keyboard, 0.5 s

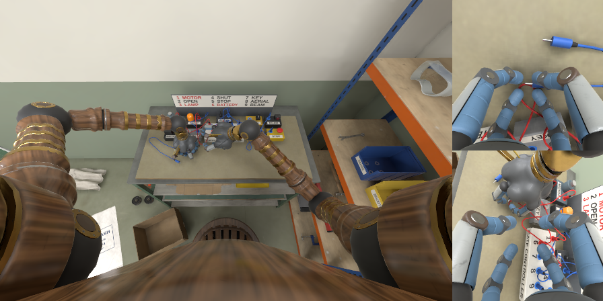R -86 703 474, -63 71 33, 47 0 88, 58, tips 0 -39 179, 39 0 179, 0 39 179, -39 0 179. L -229 879 487, 0 100 0, -90 0 -43, 27, tips 0 23 179, 24 0 179, 0 -24 178, -24 1 178. Base. Head 0 60. Camera 920, 0 87 50, 100 0 0

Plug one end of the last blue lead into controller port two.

R> x1 L> x8 thumb 0 -5 0 index -4 0 0 middle 0 5 -1 ring 5 -1 0
